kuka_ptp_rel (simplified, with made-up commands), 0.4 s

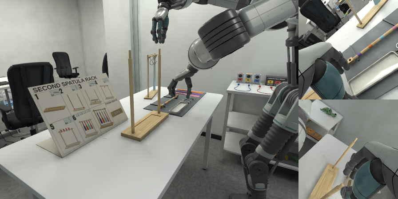R joints 122 25 -110 100 114 -40 -9, 634 128 446, -1 0 -100, 25 97 0, 29, tips 21 33 153, 33 83 154, 9 83 154. L joints 75 42 -99 124 23 -75 77, 522 45 120, -1 11 -99, -96 28 4, 73, tips 22 -12 153, 29 -105 155, 6 -105 155. Torso joints 551. Base. Camera 420 1089 420, 27 -91 -30, -96 -28 -1

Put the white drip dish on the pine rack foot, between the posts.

R: GRIP(29.5)
L: PTP_REL {A1 -4.08, A2 -4.69, A3 0.56, A4 -5.61, A5 -4.65, A6 3.92, A7 4.86}
L: GRIP(73.7)
